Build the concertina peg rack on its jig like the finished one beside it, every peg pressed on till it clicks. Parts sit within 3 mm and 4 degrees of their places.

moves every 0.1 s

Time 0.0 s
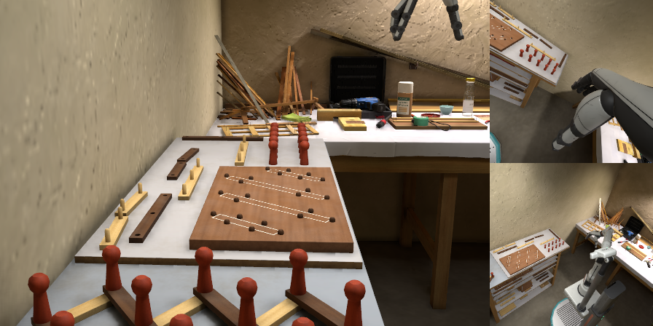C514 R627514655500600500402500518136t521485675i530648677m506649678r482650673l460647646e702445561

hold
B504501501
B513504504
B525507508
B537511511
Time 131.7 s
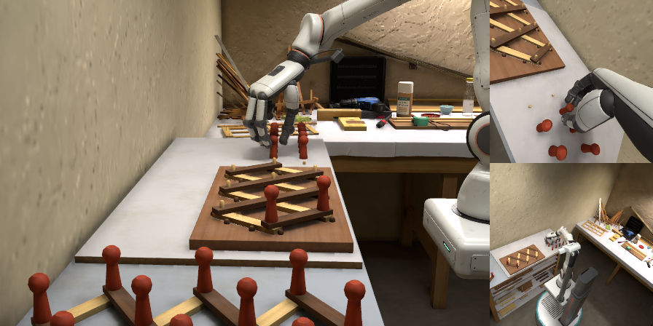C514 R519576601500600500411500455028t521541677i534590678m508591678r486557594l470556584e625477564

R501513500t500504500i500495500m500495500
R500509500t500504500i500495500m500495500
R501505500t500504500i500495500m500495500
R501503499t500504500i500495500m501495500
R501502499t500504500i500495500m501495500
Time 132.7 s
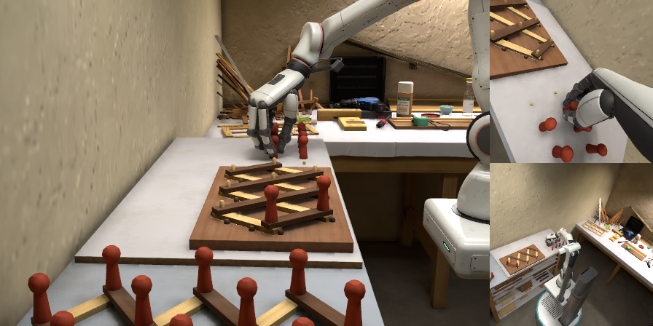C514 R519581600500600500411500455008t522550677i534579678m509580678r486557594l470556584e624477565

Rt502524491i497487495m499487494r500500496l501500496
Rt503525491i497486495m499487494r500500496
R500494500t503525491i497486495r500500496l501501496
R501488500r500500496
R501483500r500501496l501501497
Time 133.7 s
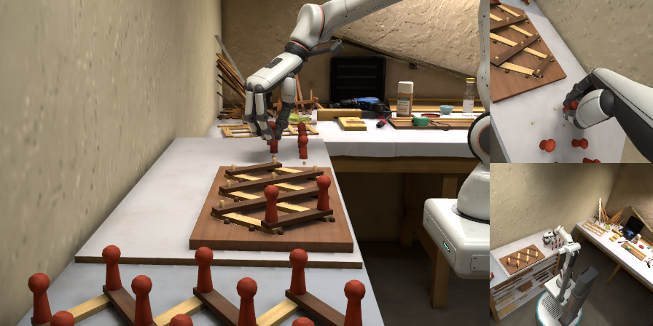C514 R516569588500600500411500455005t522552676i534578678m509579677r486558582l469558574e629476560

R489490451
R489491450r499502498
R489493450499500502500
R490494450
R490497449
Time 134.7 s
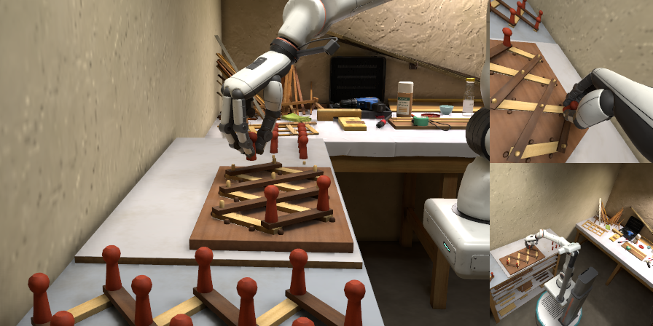C514 R504565533497600501411498455005t522552676i534578678m509579677r485560580l469559572e633475554

R489500451
R489500450
R489499449499500502500
R489499450
R489499451
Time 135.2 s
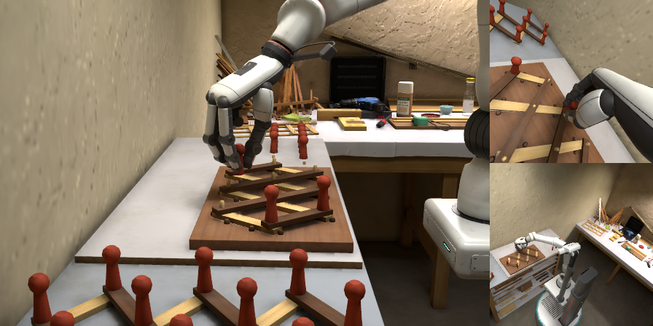C514 R498565505496600501411497455005t522552676i534578678m509579677r485560580l469559572e626476551

R489500450
R489500451499500502500
R490500453
R492501464
R494502476
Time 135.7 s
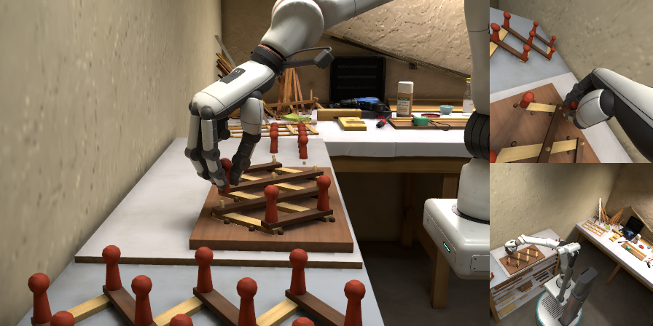C514 R492566481495600501411496456005t522552676i534578678m509579677r485560580l469559572e615479543

R497501489
hold
R501499501
R501499501499500501500
hold
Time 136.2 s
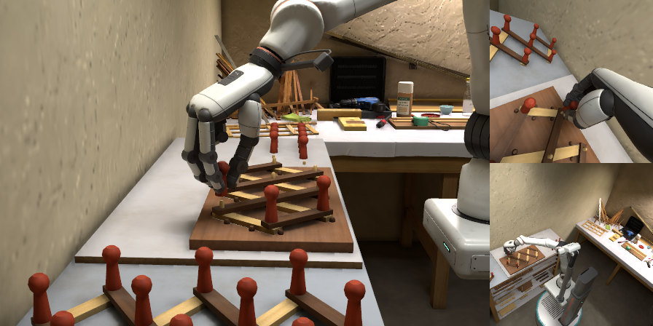C514 R492566479494600500411495456005t522552676i534578678m509579677r485560580l469559572e614479542

Ri496486494m499489495r500501499
hold
hold
R501499503
hold
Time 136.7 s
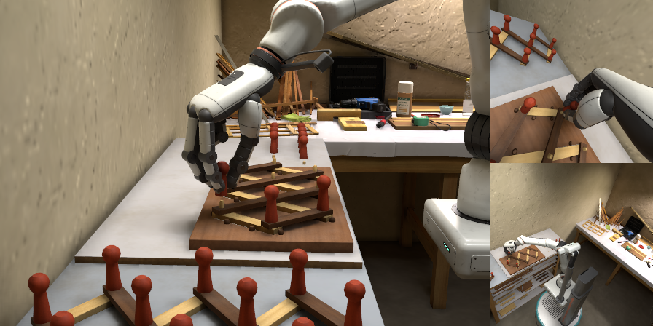C514 R492566480494600500411494456005t521552676i533578678m509578677r486561579l469559572e614479542

hold
hold
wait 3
R501500501500499498500
R501502501500499497500
R500503501499500497500
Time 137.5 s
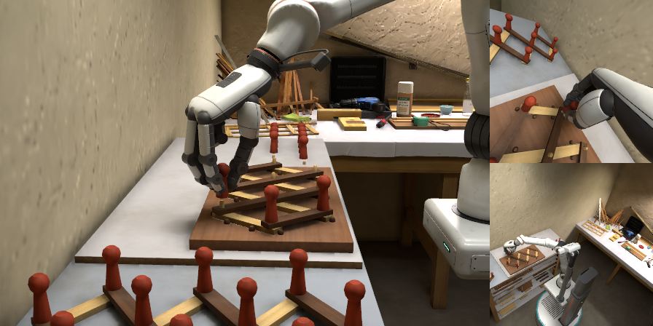C514 R492568480497600500411497455005t521552676i533578678m509578677r486561579l469559572e613480542

R499502501499500497500
R500505501
R501508501
hold
R501501501
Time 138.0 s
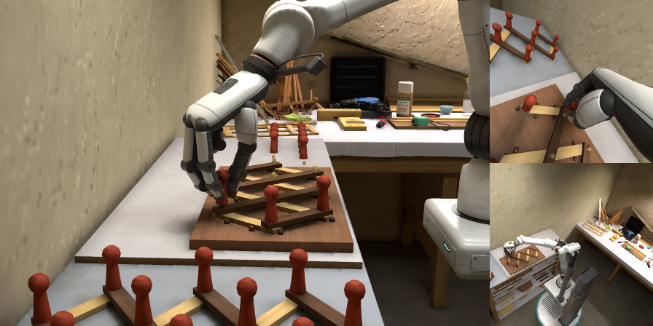C514 R492570480499600499411499455005t521552676i533578678m509578677r486561579l469559572e611481541

hold
hold
R501506501500501500500
R501511501
R501513501501501500500
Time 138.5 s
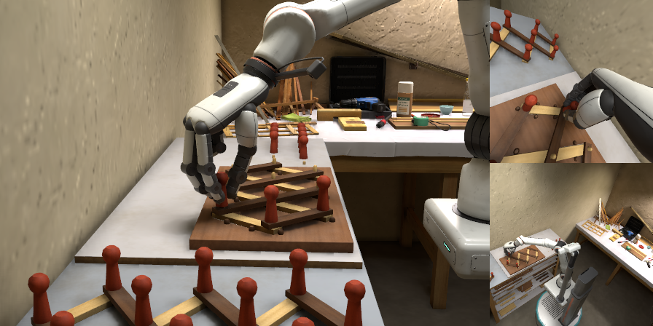C514 R492571480499600499410498456005t521552676i533578678m509578677r486561579l469559572e611481541

R501514501
R501513501
Ri497487495m499488494
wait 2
R501506502t501513496i499493498m500494498
R501502502t501500500i501500500m501500500
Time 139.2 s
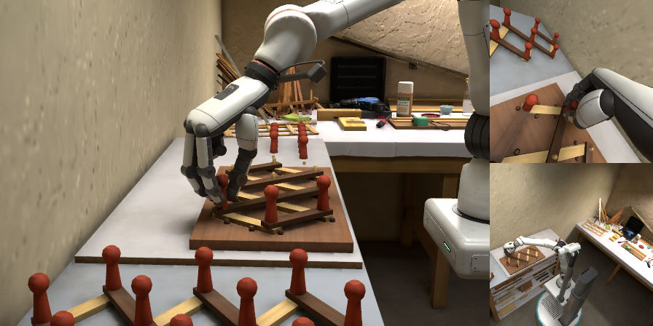C514 R492572479498600500410498456005t521552676i533578678m508578677r486561579l469559572e610481541

R501500502t500499500i500501500m500501500
R501500501t500498500i499501500m500501500
R501497501t500498500i499502500m500502500
R501493501t500498500i499502500m500503500
R501487501t500492500i500513500m500511500r500500504l501498504
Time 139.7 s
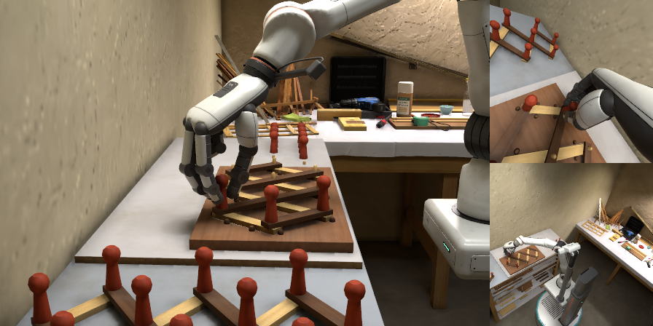C514 R492571480499600500410499456012t521548676i533581678m508582677r486561579l469559572e610481541

R501482501t500487500i500517499m500516500r500498505
R501478501t500487500i500516499m501515500r500497510l501498508
R502476503i500508500l501498506
R506476513500501500500r500500505l500500505
R511480526500503500500r500500503l500500502
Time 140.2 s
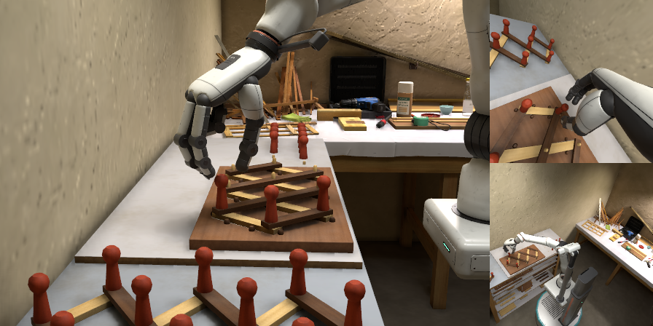C514 R493559483499600500410499457043t521534676i533599678m509598677r486558590l469556581e614479543

R516487539500505500500r500500503l500500503
R519495547500506500500
R520499550500506500500r500499502
R521499551500506499500l501500501
R521500552501506499500
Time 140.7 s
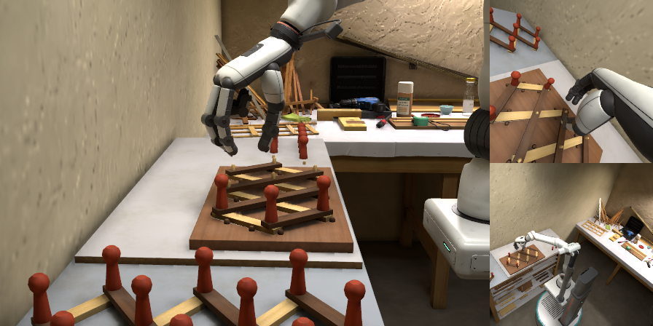C514 R503557508498600499405498467043t521534676i533599678m509599677r486557593l469556584e630476551

R520500551501506499500
R520500551501506499500
R520499551501506499500
R521499551502506499500
R521500550502507499500
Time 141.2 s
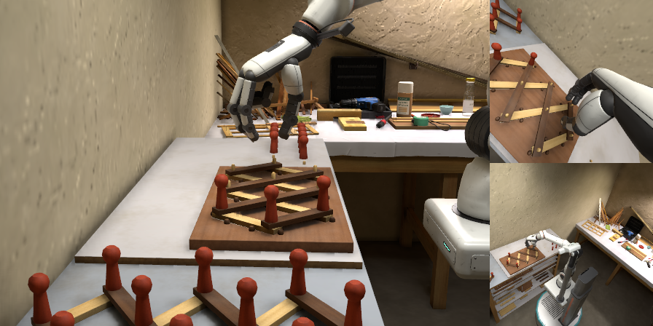C514 R514557536498600499402498479043t521534676i533599678m509599677r486557593l470556584e646475554

R520501550501507499500
R520503551501506498500
R520505550501506498500
R520506549501506499500
R519507550502506499500
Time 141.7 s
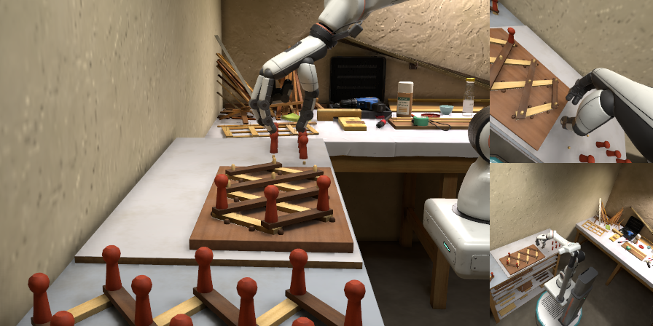C514 R525559563499600499400499490043t521534676i533599678m509599677r486557593l470556584e656477550

R520509551502506499500
R520511550501506499500
R519511550501506499500
R519511551501507499500
R518510547501506499500
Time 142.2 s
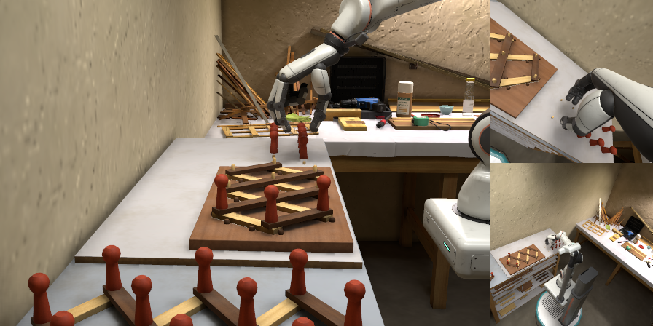C514 R535564589499600499400499502043t521534676i533599678m509599677r486557593l470556584e656477544

R516509538502505499500
R511506527502504499500
R505503514
hold
hold
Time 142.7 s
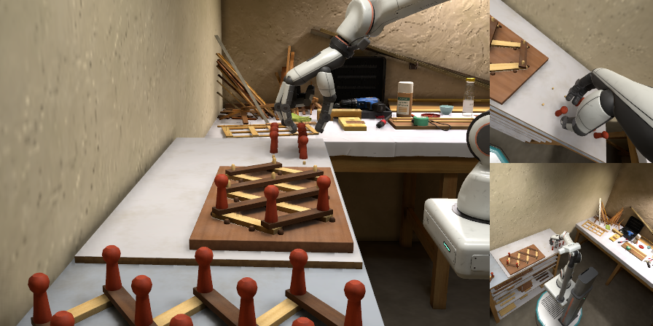C514 R538567599499600500400499506043t521534676i533599678m509599677r486557593l470556584e653477543

hold
hold
hold
R500500499
hold
hold
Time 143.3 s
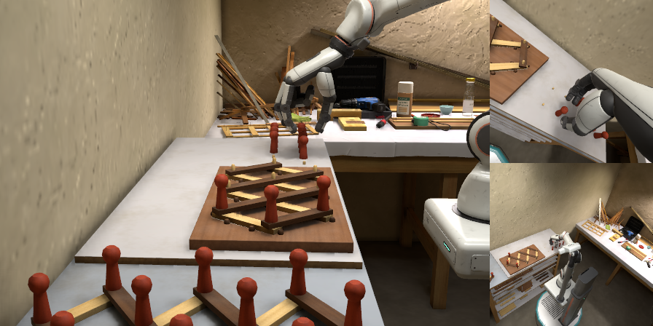C514 R538567599500600501400500506043t521534676i533599678m509599677r486557593l470556584e653477543

R500500500
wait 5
R499505501499500499500t500504501i500495500m500496501
R498512501
R498517501t500504500i500495500m500496500
R500519500t500506500i500494500m500494500
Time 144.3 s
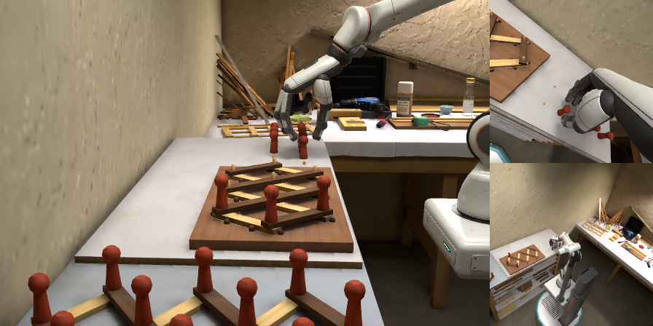C514 R538572599501600500400501506035t521538677i533593678m509594678r486557593l470556584e651476545

R500518500t500506500m500494500
R500517500t500505500i500494500
R501513500t500505500i500494500m500494500
R501509500t500505500i500494500m500494500
R501505500t500505500i500494500m500494500
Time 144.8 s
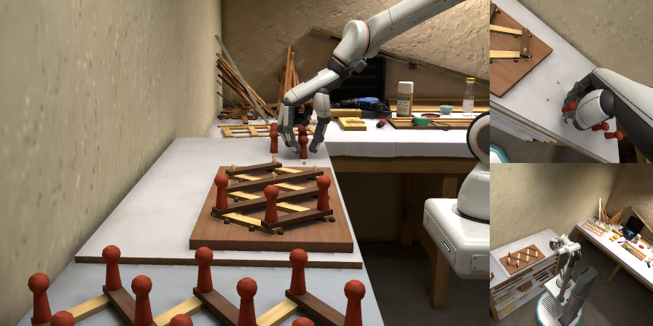C514 R538580599501600500400501506017t521546677i533584678m509585678r486557593l470556584e648476547

R500503500t500506500i500494500m500494500
R500502500t500506500i500494500m500494500
Rt500506500i500494500m500494500
R500501500t500502499i500498499m500499499
Rt501512496i499494497m499495497r500500498l500500499
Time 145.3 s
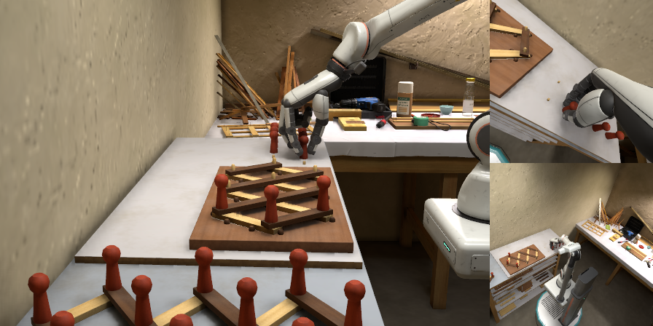C514 R538580599500600500400500506008t521550677i534579679m509580678r486557593l470556584e648476547

Rt502522492i498490496m499491495r500500496l501500496
Rt503529489i497486495m499487494r500500496
Ri497486495r500500496l501501496
R500499500r500500496l501501496
R501495500i496486494m499487494r500501496
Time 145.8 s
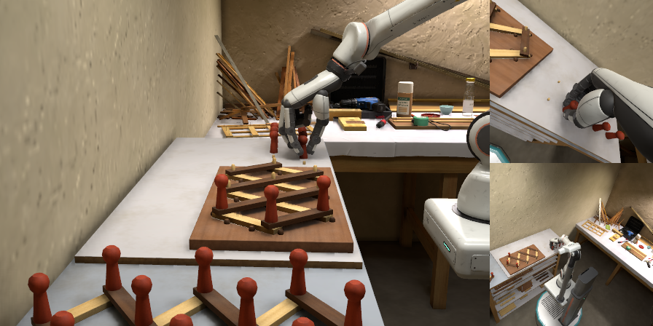C514 R538580599501600500400501506004t522553676i534579678m509579678r486557587l470557578e648476547

R501489500r500501496l500501497
R500484500r500501496l500501497
R499481498
R497481486i497485494r499501496l500501497
R494483473500499500500
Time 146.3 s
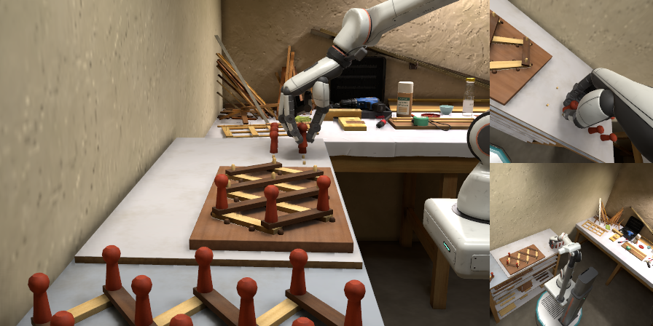C514 R537572595500600500400500506005t521553676i534579678m508578678r486558582l469558574e652477545

R491486460500499501500
R489489451500500501500r500502499l500501499
R488490447500500501500
R488491447
R488493446499500501500r499502499
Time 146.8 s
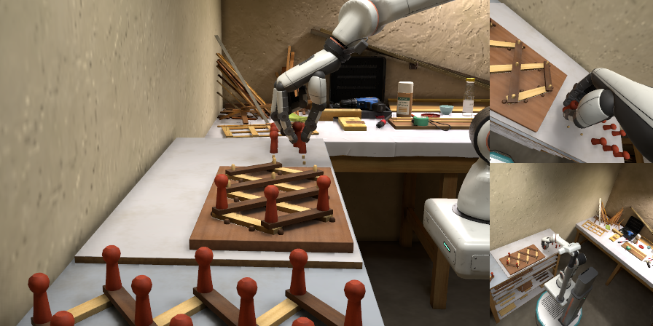C514 R531566568499600502400499506004t521553676i534579678m508578678r486560580l469560573e662478548

R487495447
R487498447499500502500
R488499445
R488500445
R488500446499500501500
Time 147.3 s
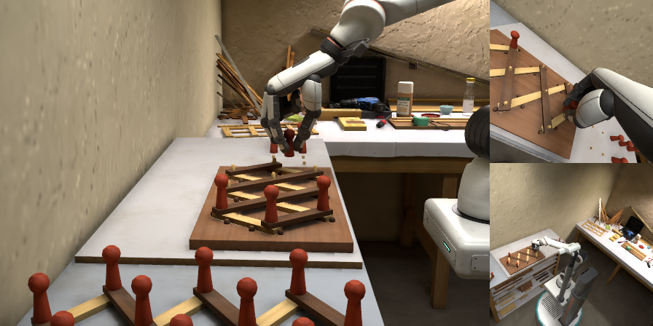C514 R524565539498600502400497506004t521553676i534579678m508578678r485561580l469560573e659478556

R488500446
R488500447
R488500446499500501500
R488500447
R488500447499499501500
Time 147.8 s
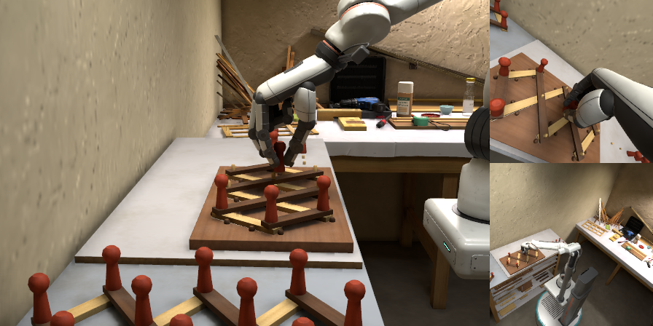C514 R517565509496600503400496507004t521553676i534579678m508578678r485561580l469560573e644475556

R489500450499499501500
R492501459
R494502472499500501500
R497502487
hold
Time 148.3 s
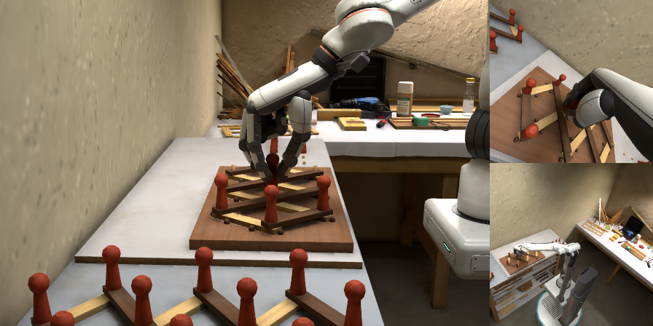C514 R514566493495600503400495506004t521553676i534579678m508578678r485561580l469560573e633475550

hold
hold
R500499501
hold
hold
hold
R501499501
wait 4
R501499502
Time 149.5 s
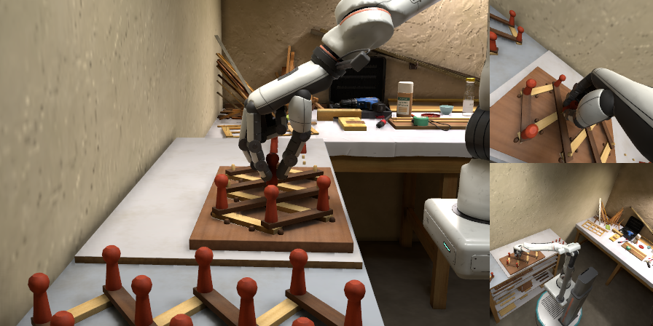C514 R514566493495600503400495506004t521553676i534579678m508578678r485561580l469560573e633475550

hold
hold
hold
Ri496484493m500488494
hold
hold
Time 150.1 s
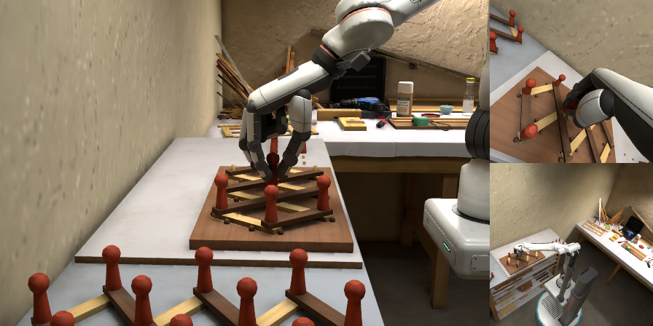C514 R514566493495600503400495506005t522553676i534579678m509578678r485561580l469560573e633475550

R501503501499500499500
R501507501498500499500
R500510502
R501509501
R501505501
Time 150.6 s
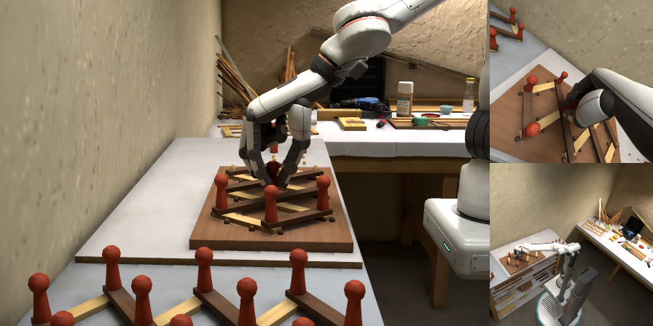C514 R514570493496600501400496506005t522553676i534579678m509578678r485561580l469560573e632475550

hold
R501501501
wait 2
R500506500500500499500
R500511500
R501513500
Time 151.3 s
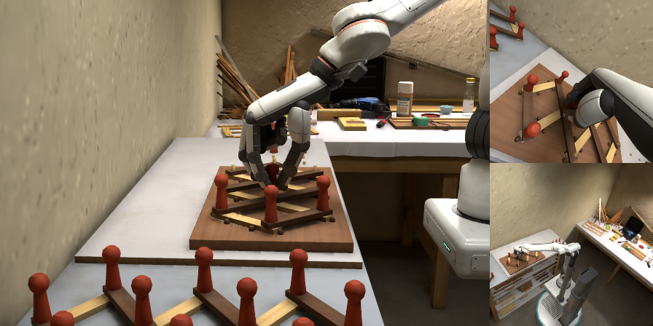C514 R514571493496600501400496506005t521552676i534578678m509578677r485561580l469560573e632475549

R501514501
R501511501
R501511501i497486495
hold
hold
R501506501t501514496i498493498m499494498
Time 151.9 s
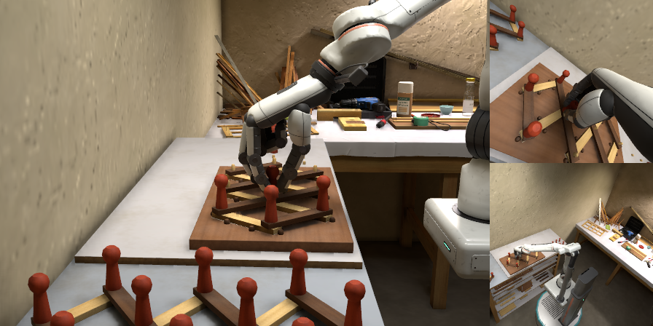C514 R514572493496600501400496506005t522553676i534578678m509578677r485561580l469560573e631475549

R501502501t500499500i499500500m500499500
R501501501i500501500m500501500
R501500501t500498500i500501500
R501498501t500498499i500502499m500502499
R501493501t500498499i500502499m500503499
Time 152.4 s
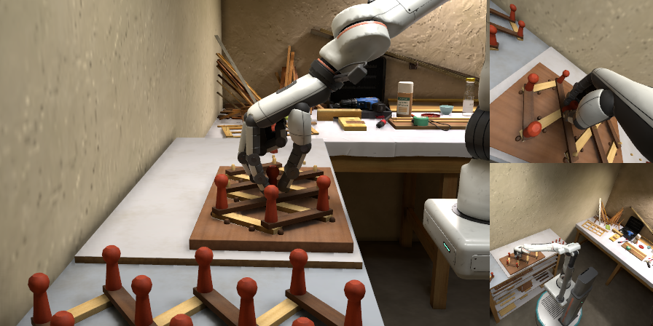C514 R514571493497600501400497506010t521549676i534582678m509581677r485561580l469560573e632476549

R500484501t500492500i500510499m500510500r500497504l501497503
R501477503t500487501i499516500m500516501r501496505l500498504
R503479512t500486501i499516500m500515501r500499507l501497508
R505485524500501500500t500491500i500509500r500499505l501499505
R508493538500503499500t500496500i500503500
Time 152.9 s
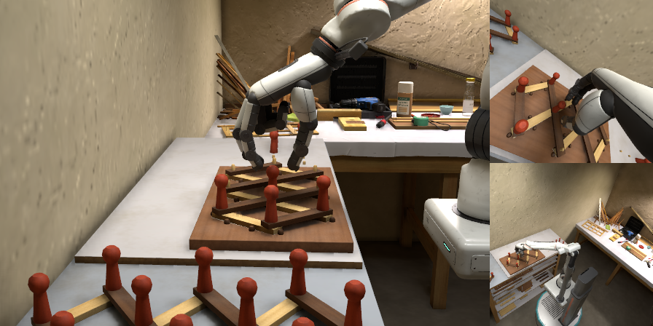C514 R515562500496600501400496507042t521535676i534599678m509598678r486558587l469556580e636475552

R510497548500503499500r500500503l501500502
R511499552500503499500r500500503l500500502
R511499551500503500500r500500503l500500502
R511500551500504500500r500500503l500500503
R511500552501504499500r500500503
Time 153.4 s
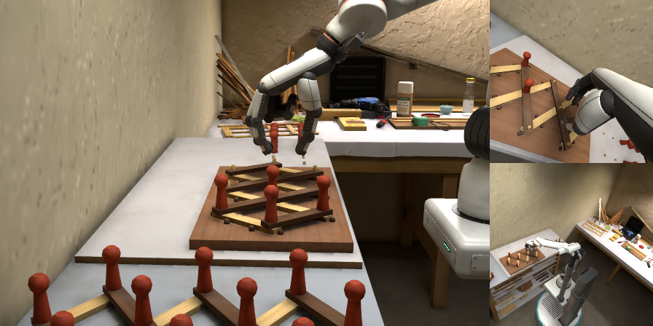C514 R521562527497600500401497514043t521534677i533599678m509598678r486558592l469556583e651476558

R511500552501503499500
R511499551501503499500l501499501
R511499550501504499500
R511500550501504499500
R511500552501503499500r500500501
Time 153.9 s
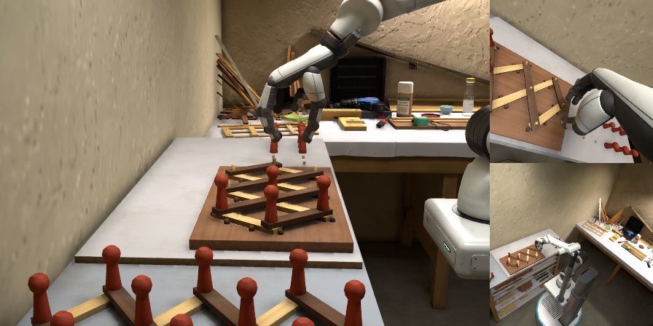C514 R527562555499600499402499519043t521534677i533599678m509598678r486557593l470555585e662478554

R511500552501503499500
R510499551502503500500
R510500552502504500500
R511501551501504499500
R511502551501503499500
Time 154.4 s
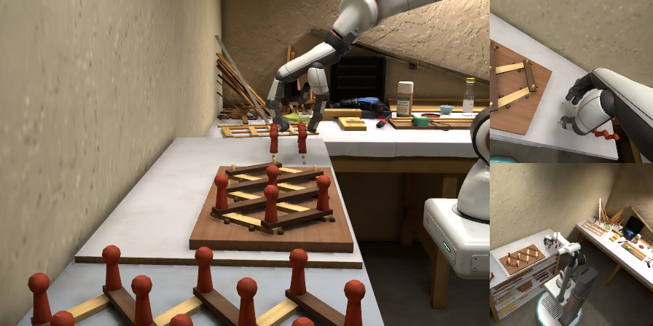C514 R532563583499600499403499525043t521534677i533599678m509598678r486557594l470555585e662479546

R510504550501503499500
R510506551501504499500
R510507550501504499500
R510508548501503499500
R508507537501502499500
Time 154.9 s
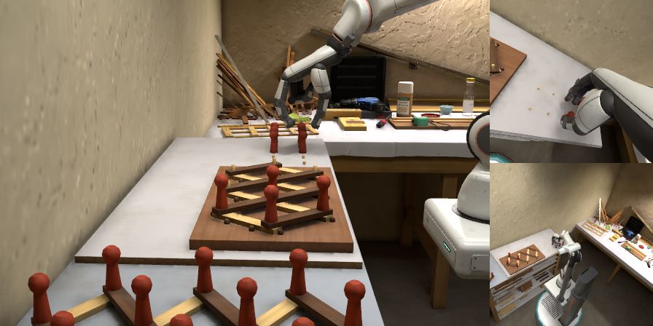C514 R538566609500600499405500530043t521534677i533599678m509598678r486557594l470555585e652477544

R506506526502502499500
R503502513
hold
hold
R500500499
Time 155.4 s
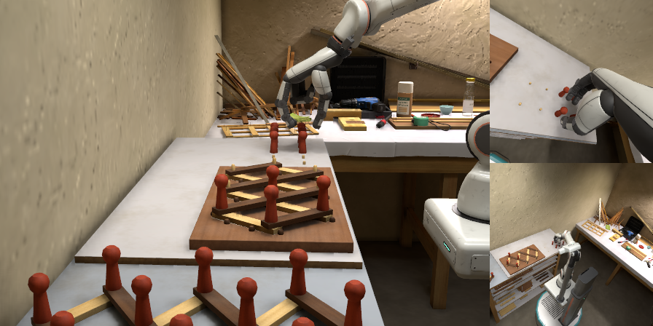C514 R539567614500600500405500532043t521534677i533599678m509598678r486557594l470555585e649476546

R500500500500500500500
hold
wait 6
R500500499
hold
R500500499
